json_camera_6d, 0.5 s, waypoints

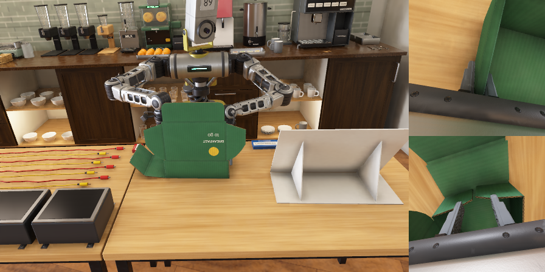R -156 51 1262, 5 89 45, 10 -46 88, 49. L 101 109 1266, 1 100 8, -100 1 9, 9. Base. Camera 702, -4 -89 -46
{"right": {"position": [-0.156, 0.051, 1.262], "rotation": [-0.993, -0.004, 0.114, 0.103, -0.457, 0.884], "gripper": 0.049}, "left": {"position": [0.101, 0.109, 1.266], "rotation": [-0.084, 0.076, -0.994, -0.996, 0.006, 0.085], "gripper": 0.009}, "base": [0.000, 0.000, 0.000]}

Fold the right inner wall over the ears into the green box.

{"right": {"position": [-0.177, 0.014, 1.244], "rotation": [-0.988, 0.082, -0.133, -0.155, -0.406, 0.901], "gripper": 0.019}, "left": {"position": [0.104, 0.115, 1.268], "rotation": [-0.085, 0.059, -0.995, -0.996, 0.008, 0.086], "gripper": 0.000}, "base": [0.000, 0.000, 0.000]}
